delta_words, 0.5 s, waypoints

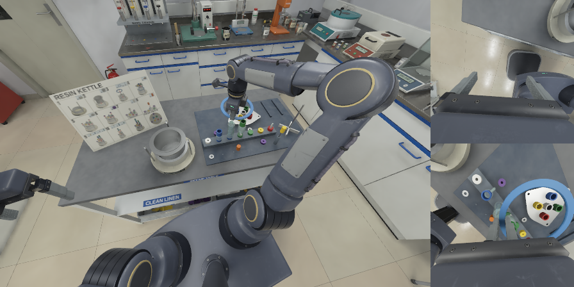R 82 466 480, 0 100 5, 33 -5 94, 13. L -427 373 79, 0 100 0, 93 0 37, 110. Base. Head -22 55. Camera 659, 0 82 57, 100 0 0

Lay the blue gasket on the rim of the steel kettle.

R left 172 down 2 near 81 tipnear 2 cw 5 close 13 L right 0 B500500500
